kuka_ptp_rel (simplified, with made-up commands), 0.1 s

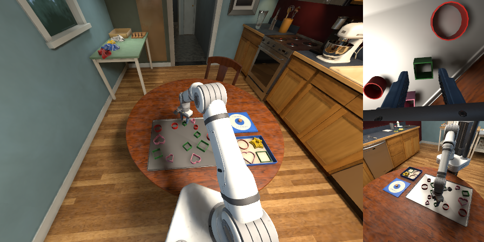R joints -34 56 76 0 48 56, 605 360 805, 0 0 -100, 39 92 0, 43. Torso joints 488. Base. Camera -2 176 1517, 62 22 -75, 33 -94 0

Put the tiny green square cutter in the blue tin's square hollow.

PTP_REL {A1 -0.01, A2 0.66, A3 -0.22, A4 0.00, A5 -0.42, A6 0.01}
